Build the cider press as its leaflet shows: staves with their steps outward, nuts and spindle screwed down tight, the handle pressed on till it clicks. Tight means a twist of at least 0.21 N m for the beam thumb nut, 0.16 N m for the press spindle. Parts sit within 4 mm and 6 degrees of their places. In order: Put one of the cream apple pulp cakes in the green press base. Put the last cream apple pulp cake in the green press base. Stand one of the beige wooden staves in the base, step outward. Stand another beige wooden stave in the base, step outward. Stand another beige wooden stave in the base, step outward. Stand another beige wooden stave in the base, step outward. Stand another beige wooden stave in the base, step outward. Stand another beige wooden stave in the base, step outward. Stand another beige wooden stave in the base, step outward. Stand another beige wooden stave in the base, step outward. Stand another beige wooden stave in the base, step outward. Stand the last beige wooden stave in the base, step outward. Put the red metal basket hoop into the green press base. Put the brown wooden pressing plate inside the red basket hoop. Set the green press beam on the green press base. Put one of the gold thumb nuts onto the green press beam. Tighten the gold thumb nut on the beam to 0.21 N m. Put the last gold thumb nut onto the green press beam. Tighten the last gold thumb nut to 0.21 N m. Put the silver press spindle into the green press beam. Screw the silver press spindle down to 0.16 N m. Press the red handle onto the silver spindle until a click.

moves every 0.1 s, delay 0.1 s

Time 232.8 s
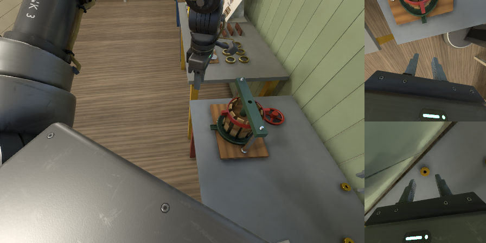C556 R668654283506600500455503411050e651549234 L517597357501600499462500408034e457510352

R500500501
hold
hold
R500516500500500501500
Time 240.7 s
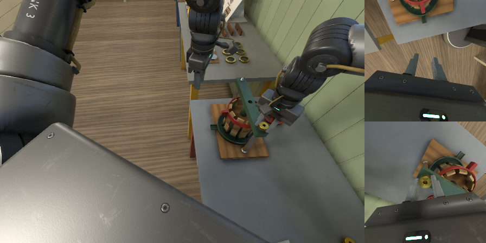C556 R572617323497600497444500583029e612527281 L517597357501600499462500408034e457510352

R500501500500560500500e506504497
R499501500500560500500e504502498
R499501500500560500500e502498498
R499501500500560500500
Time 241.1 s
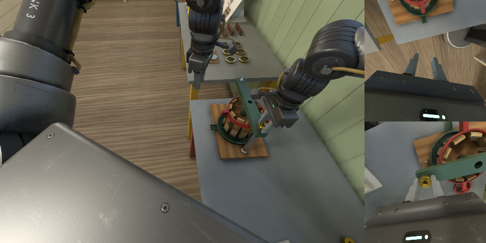C556 R572617323496600500510500600029e614527280 L517597357501600499462500408034e457510352

R499501500500560500500e501501499
R499501500500560500500e499498500
R499501500500561500500
R499501500500560500500e496497502
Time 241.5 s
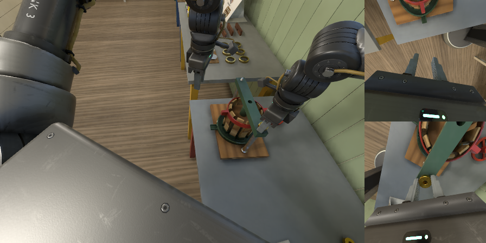C556 R572617323498600503584500555029e614527279 L517597357501600499462500408034e457510352

R500501500500559500500e495497502
R500501500500556500500
R500501500500538500500
R500501500500518500500
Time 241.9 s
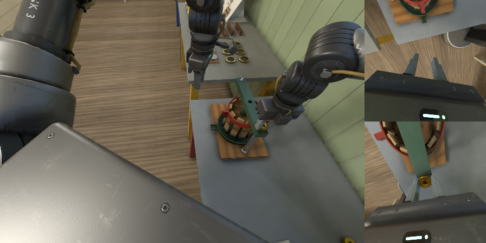C556 R572617322500600504600500493029e613526280 L517597357501600499462500408034e457510352

hold
hold
hold
R500501500500499500515
R500501500500499500510
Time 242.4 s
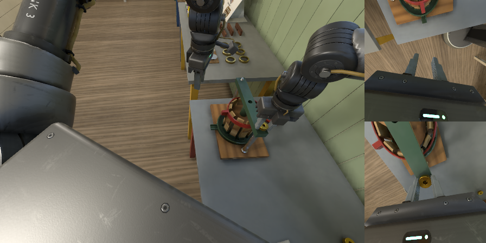C556 R572617322501600504599500485029e613527280 L517597357501600499462500408034e457510352

hold
hold
hold
hold
R500499499500488500500
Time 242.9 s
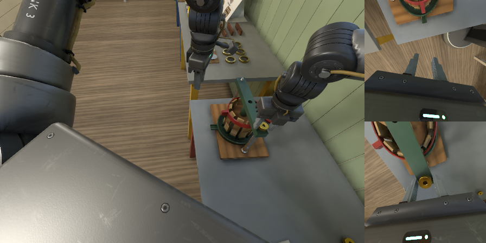C556 R572617322500600504599500485039e613527280 L517597356501600499462500408034e457510352

R500500500499467500500
R500500500499450499500e497490499
R500500501499442499500
R500499500499441499500
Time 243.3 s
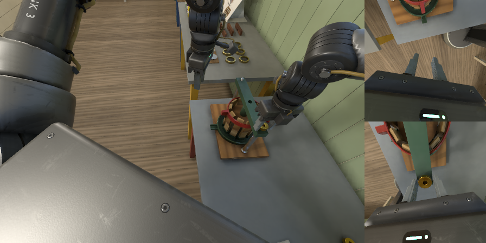C556 R572617322500600503596500529039e612524280 L517597357501600499462500408034e457510352

R499500500499440499500e494489500
R500500500499440499500
R500500499499440499500
R500500499499440499500e490488501
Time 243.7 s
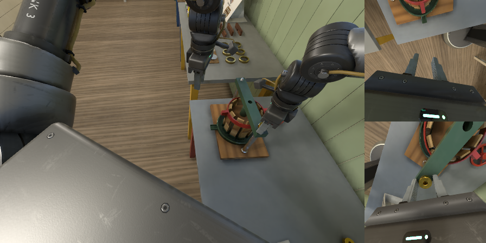C556 R572617323499600501555499584039e610522280 L517597357501600499462500408034e457510352

R499499500500440499500
R500500500500440499500
R500499500500440499500e491488500
R500500499500440500500
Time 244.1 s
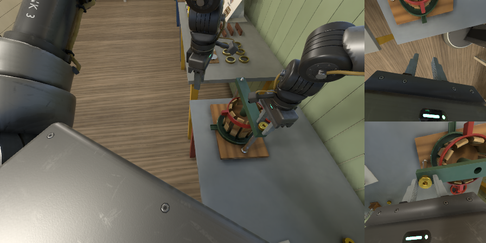C556 R572617322500600500480500598039e607517280 L517597356501600499462500408034e457510352

R500500500500440500500e491487499
R500500500500440500500
R500499500500441500500e495494500
R500499500500441500500
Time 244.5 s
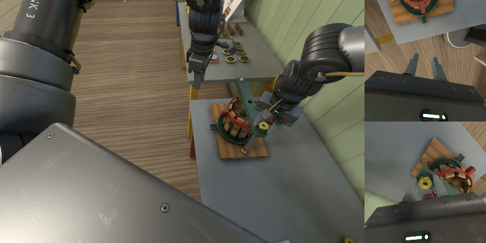C556 R572617322500600500416500555039e603513280 L517597357501600499462500408034e457510352

R501500500500441500500
R501500500500440500500e500500500
R500500500500440501500
R500500500500440501500e503504500
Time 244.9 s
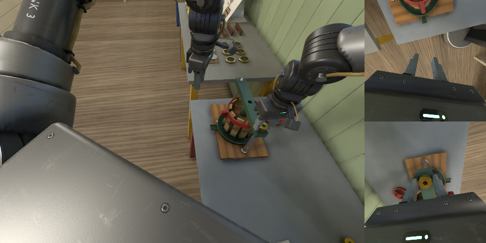C556 R572617322500600500404500470039e603512280 L517597357501600499462500408034e457510352

R500500500500440500500
R500500500500441500500e500501500
R500500500500440500500e500501501
R500500500500440500500
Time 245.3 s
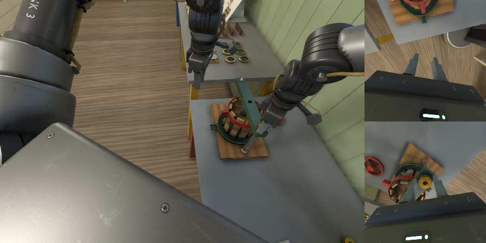C556 R572617322500600500453500412039e603512280 L517597357501600499462500408034e457510352

R500500500500441500500e501501500
R500500499500441500500
R500500499500440500500
R500499500500452500500
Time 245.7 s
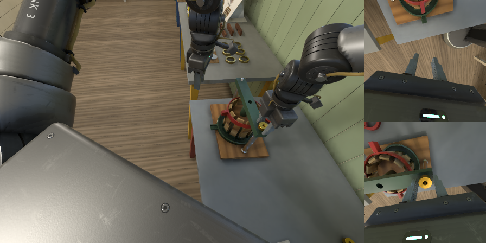C556 R572617322500600500520500402039e603512280 L517597357501600499462500408034e457510352

R500499500500472500500
hold
hold
hold
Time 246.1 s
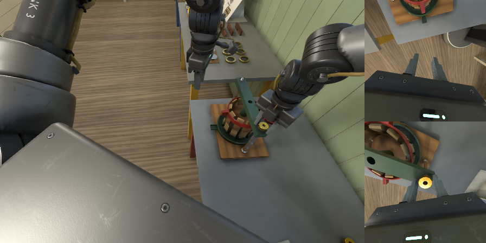C556 R572617322500600500560500420039e601510280 L517597357501600499462500408034e457510352

R500500500500500500461
hold
hold
hold
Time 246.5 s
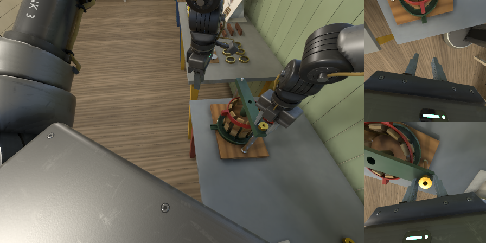C556 R572617323500600500560500420035e601510280 L517597357501600499462500408034e457510352

hold
hold
R499500499500512500500
R499500500500532500500
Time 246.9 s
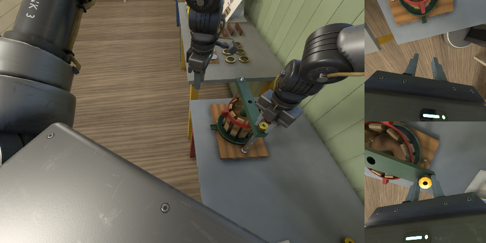C556 R572617322500600500559500419029e601510280 L517597357501600499462500408034e457510352

R499500500500550500500
R499500500500558500500
R499500500500559500500
R499500500500559500500
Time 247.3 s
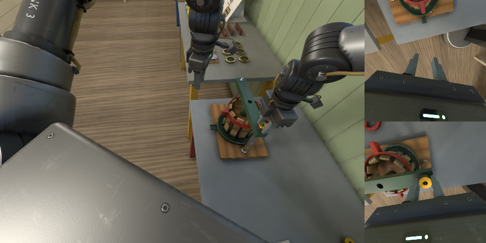C556 R572617322500600500491500400029e604514280 L517597357501600499462500408034e457510352

R499500500500560500500
R499500500500559500500e507510501
R499500500500559500500
R499500500500559500500
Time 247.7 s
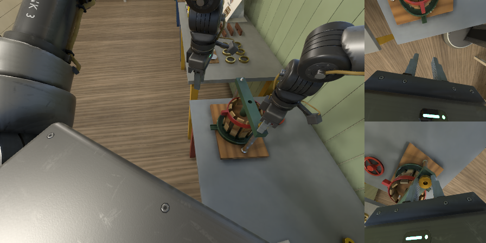C556 R572617322500600500424500436029e607518281 L517597357501600499462500408034e457510352

R500500500500559500500
R500500500500559500500e506510500
R500500500500560500500
R500500500500559500500
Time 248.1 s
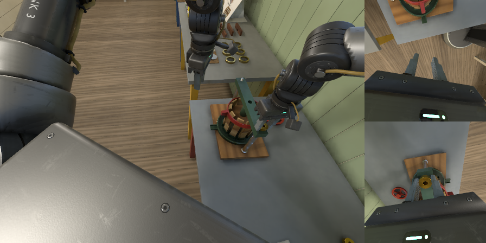C556 R572617322500600500400500508029e610522281 L517597357501600499462500408034e457510352

R500500500500559500500
R500500500500559500500
R500500500500560500500e499501501
R500500500500559500500e498496500
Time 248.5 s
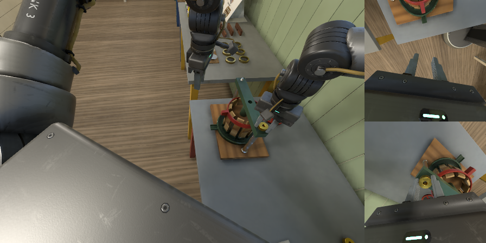C556 R572617322500600500435500576029e612526281 L517597357501600499462500408034e457510352

R500500500500558499500
R500500500500559500500e499498500
R500500500500559500500
R500500500500559499500e499501501
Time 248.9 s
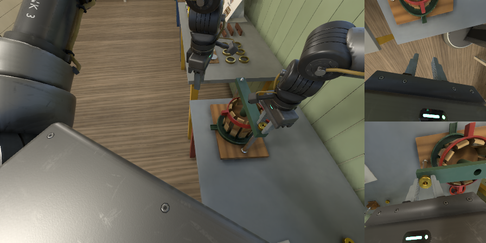C556 R572617322500600500506500600029e611525281 L517597357501600499462500408034e457510352

R500500500500560500500e499499500
R500500500500559500500
R500500500500559499500e498498501
R500500500500559500500e498496500
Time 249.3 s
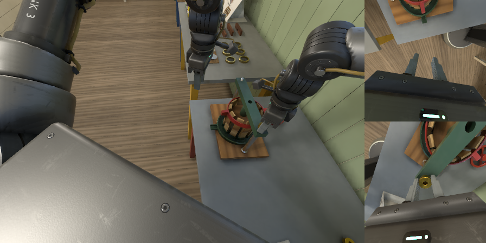C556 R572617322500600500574500567029e611526281 L517597357501600499462500408034e457510352

R500500500500559500500
R500500500500559500500
R500500500500547500500
R500500500500527500500
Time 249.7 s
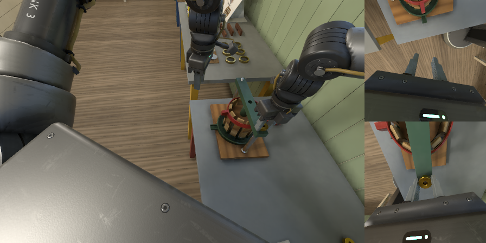C556 R572617322500600500600500506029e612526281 L517597356501600499462500408034e457510352

R500500500500509500500
hold
hold
R500500500500500500514
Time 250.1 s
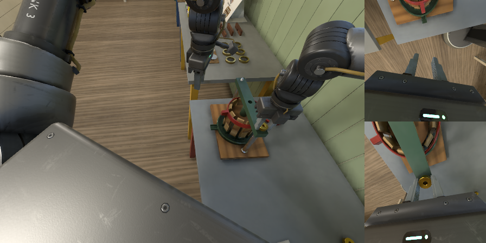C556 R572617323500600500600500491029e612528281 L517597357501600499462500408034e457510352

R500500500500500500510
hold
hold
R500500499500496500500
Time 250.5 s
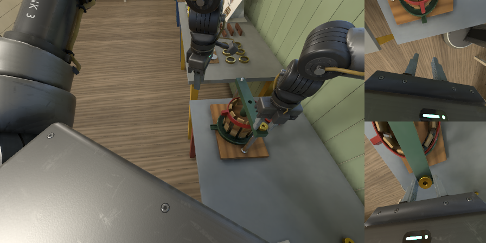C556 R572617323500600500600500491039e612528281 L517597357501600499462500408034e457510352

R500500499500478500500e497493500
R500500500500458500500
R499499500500444500500
R499500500500440500500
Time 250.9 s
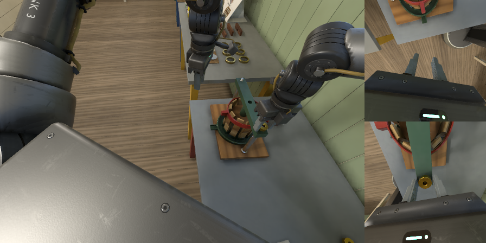C556 R572618323500600500594500535039e611526281 L517598357501600499462500408034e457510352

R500499500500440500500e494488499
R500500500500441500500
R500499500500440500500
R500500499500441500500e494488499
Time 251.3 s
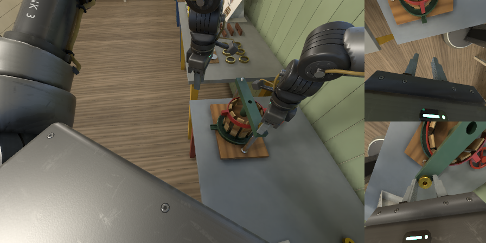C556 R572617323500600500550500587039e609522281 L517597356501600499462500408034e457510352

R500500499500441500500
R500500500500441500500
R500500500500441500500e492488499
R500499500500440500500
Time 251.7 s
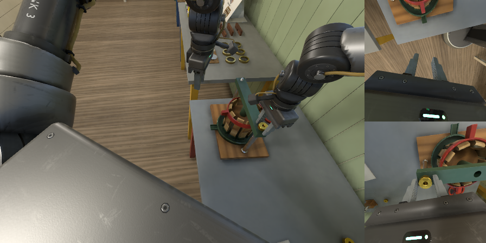C556 R572617322500600500474500597039e607518281 L517597357501600499462500408034e457510352

R500500499500440500500
R500499500500440500500
R500500500500441500500
R500499500500440500500e497495500
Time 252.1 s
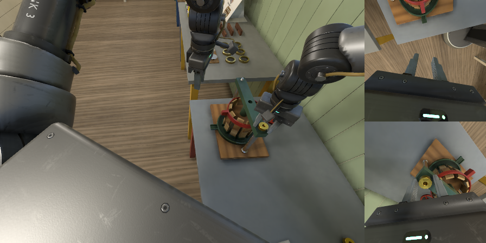C556 R572617322500600500409500541039e603513280 L517597357501600499462500408034e457510352

R500500500500441500500
R500500500500441501500e502501500
R500500500500441500500
R500500500500441500500e502502499
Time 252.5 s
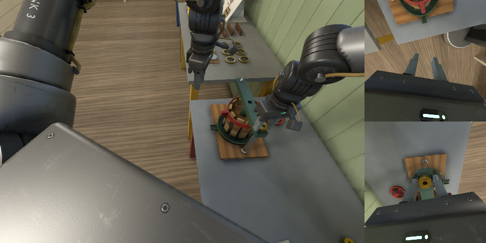C556 R572618322500600500403500474039e603512280 L517598357501600499462500408034e457510352

R500500500500440500500
R500500500500440500500e501501500
R500499500500440500500e501501500
R500500499500440500500
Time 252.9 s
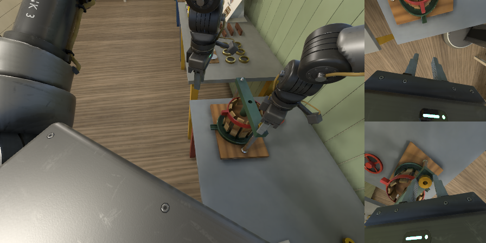C556 R572617323500600500450500414039e603512280 L517597357501600499462500408034e457510352

R500500499499440500500e501502500
R500500500500440500500
R500500500500440500500
R501500500500444500500
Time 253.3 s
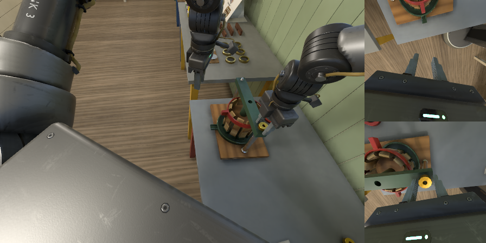C556 R572617322500600500526500403039e603512280 L517597357501600499462500408034e457510352

R500499500500462500500
R499499500500482500500
hold
hold
